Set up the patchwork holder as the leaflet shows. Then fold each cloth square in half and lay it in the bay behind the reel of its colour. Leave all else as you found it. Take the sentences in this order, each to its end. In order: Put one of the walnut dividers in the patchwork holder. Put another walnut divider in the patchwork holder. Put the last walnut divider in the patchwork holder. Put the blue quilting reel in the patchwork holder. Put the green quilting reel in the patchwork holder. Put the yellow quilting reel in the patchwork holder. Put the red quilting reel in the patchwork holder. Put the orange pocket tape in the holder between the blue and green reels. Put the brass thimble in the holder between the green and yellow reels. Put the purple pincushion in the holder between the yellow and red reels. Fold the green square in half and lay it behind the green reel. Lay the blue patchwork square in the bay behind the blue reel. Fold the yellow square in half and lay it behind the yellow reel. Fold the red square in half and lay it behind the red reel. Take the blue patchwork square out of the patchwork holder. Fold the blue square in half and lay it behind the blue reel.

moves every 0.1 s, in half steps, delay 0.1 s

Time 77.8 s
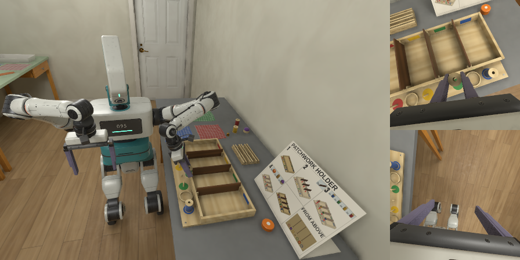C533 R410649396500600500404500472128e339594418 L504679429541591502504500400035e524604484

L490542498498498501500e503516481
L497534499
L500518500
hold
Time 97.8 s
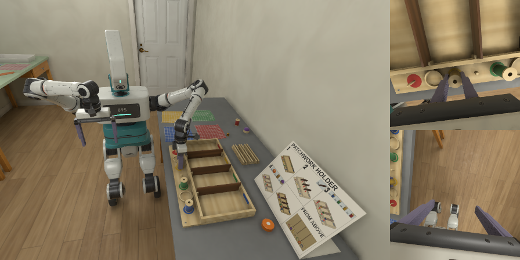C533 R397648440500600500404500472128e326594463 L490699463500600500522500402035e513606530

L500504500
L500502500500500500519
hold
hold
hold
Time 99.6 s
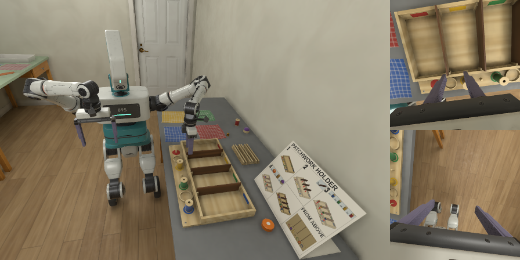C533 R397648440500600500404500472128e326594463 L504680478503600500523500403054e518606551

L564496570504500494504
L564496570504498494500
L561498567
L548498553503498497500
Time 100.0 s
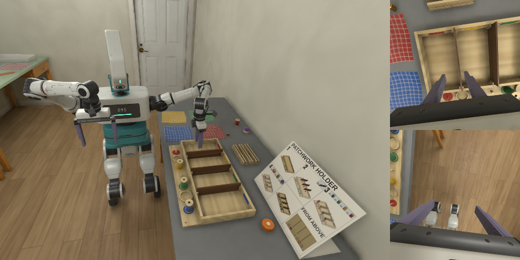C533 R397649440500600500404500472128e326594463 L518679493505600501523499403058e523620566

L534498537
L529498531
L530498533503500497500
L525498526502500495503
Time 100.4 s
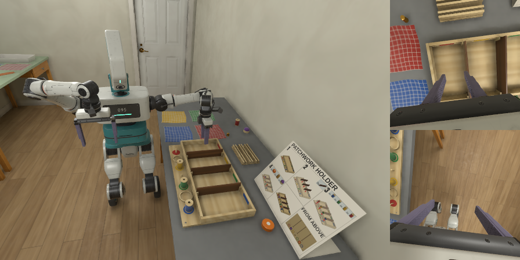C533 R396649440500600500404500472128e326594463 L527679503507600501524500403058e526639572

L515498515e502528499
Re500504500 L509498511e496482515
L508500514e494468525
L513502518500498500500e491470533
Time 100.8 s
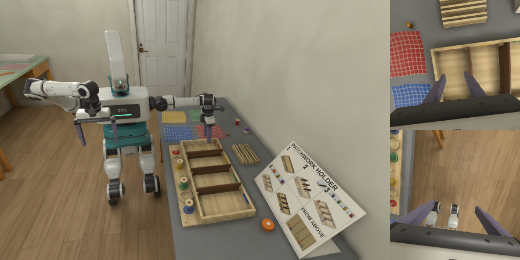C533 R397649440500600500404500472128e326595463 L530678505508600502523500403061e526642572

L513504518e490476526
L511502515500498500500e492482521
L509502511e492482517
L509500511e492482517
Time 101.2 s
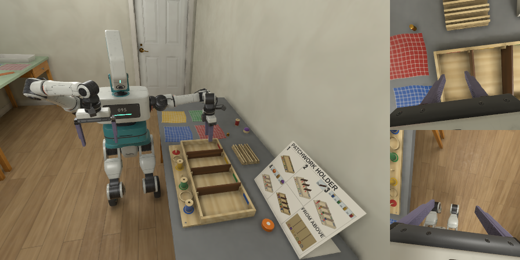C533 R397649440500600500404500472128e326595463 L533678509509600502524500403061e524636579

L509500511e491480515
L509498511e491480515
L509498509e492482512
L509500509e490478513
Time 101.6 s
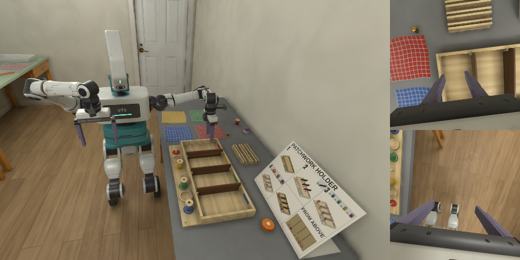C533 R397648440500600500404500472128e326595463 L535678511509600502525500403061e523632581

L509500511e490480513
L526498528501500497500e482470523
L547496551500498496500e470464542
L558496566500498496500e465466549
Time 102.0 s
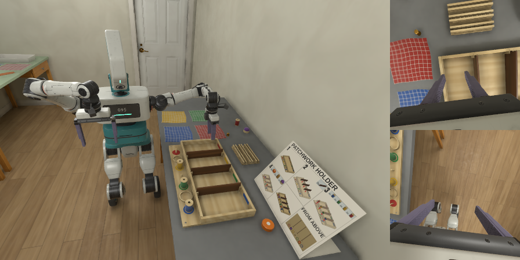C533 R397649440500600500404500472128e326594463 L540678516510599503525500403061e518625588

L562496569
L560496570503500497500
L558498570502498495500
L555500574
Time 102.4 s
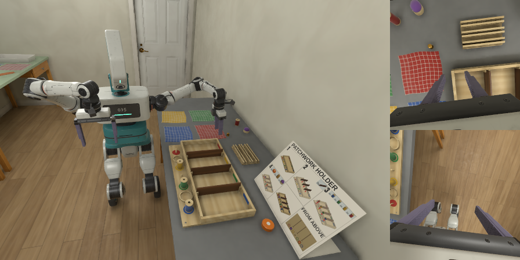C533 R397649440500600500404500472128e326594463 L551677529512599503525500403061e513621595

L551502576501500497500
L548506577503500497500
L546506578502500495500
L547504580
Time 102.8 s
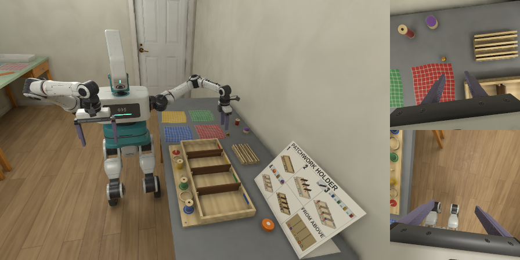C533 R397649440500600500404500472128e326594463 L563678546514599504526500403061e507619602

L547504580501500497500
L548506577
L548506577501500497500
L548506577503500497500
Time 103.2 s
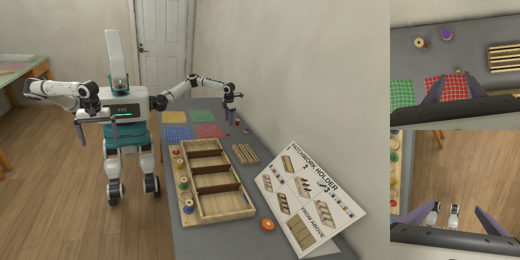C533 R397649440500600500404500472128e326594463 L574679563516599504526500403061e503620606

L546506578503500497500
L546506578
L549506579501500497500
L548506577502500495500
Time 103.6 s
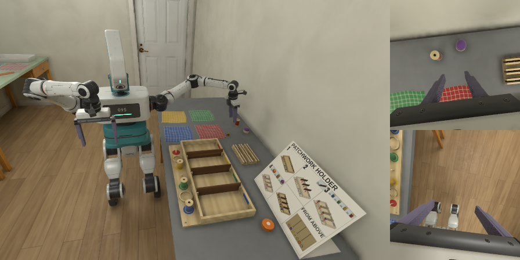C533 R397649440500600500404500472128e326594463 L584680581517598504526500403061e504622606

L544508574
L540516561
L533528544501498497500
L522532525
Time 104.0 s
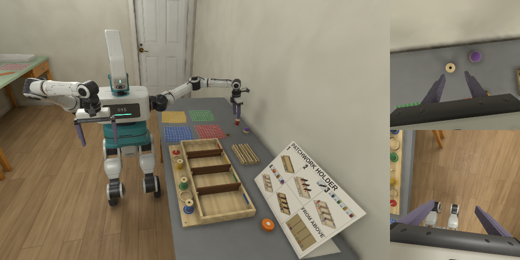C533 R397648440500600500404500472128e326594463 L594683596519598505525500403061e508625604

L511530510
L505520502
L502508499
hold
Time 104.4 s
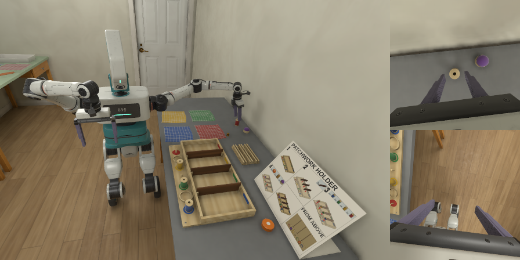C533 R397648440500600500404500472128e326594463 L598689600520598505526500403061e509628603

hold
L501508502
L503518503
L507528501
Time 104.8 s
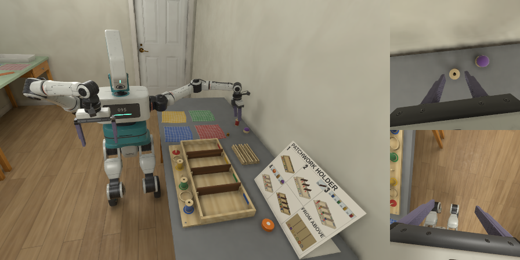C533 R397649440500600500404500472128e326594463 L598690600520598505526500404061e509629603

L507536501
L508538503
L506536504
L505526502
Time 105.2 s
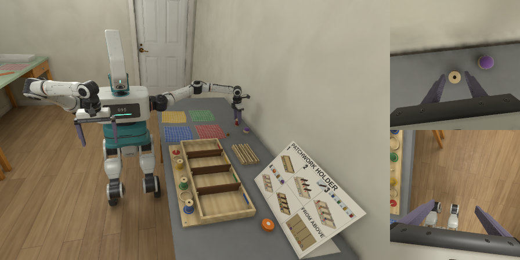C533 R397649440500600500404500472128e326594463 L599698601520598505526500404061e511632602

L504516500
L500508500
L500502500
hold
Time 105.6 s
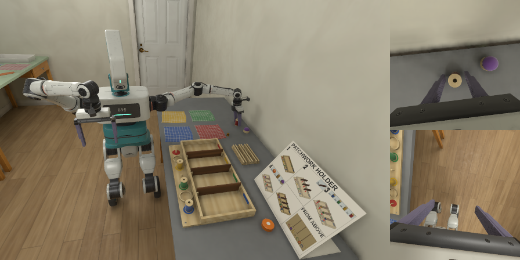C533 R397649440500600500404500472128e326594463 L600701601520598505526500403061e511633602

L500500500
L500500500500500500460
L500500500500500500460
L500500500500500500460
hold
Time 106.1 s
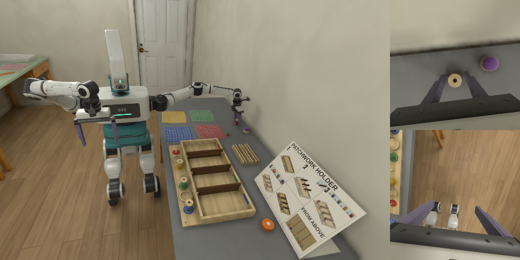C533 R397649440500600500404500472128e326594463 L600701601520598505526500403061e511633602

L500500500500500500460
hold
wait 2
L500478500
L497456499
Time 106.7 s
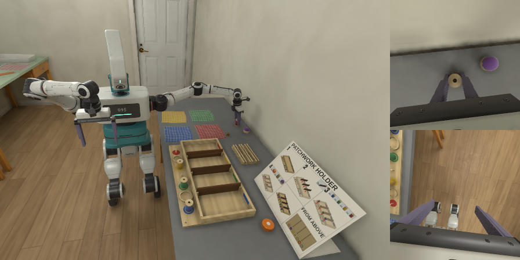C533 R397649440500600500404500472128e326594463 L600701601520598505526500403035e511633602

L493444494
L489442485
L477454464500502500500
L465470446
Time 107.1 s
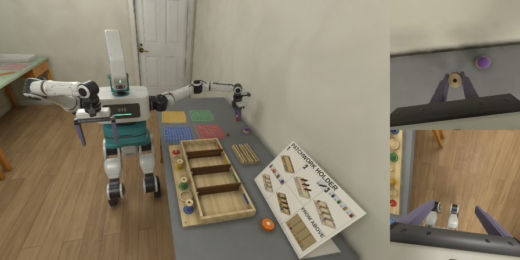C533 R397649440500600500404500472128e326594463 L598689598520598506526500403035e509628603

L455480435
L450486428
L449490424499502503500
L449490426
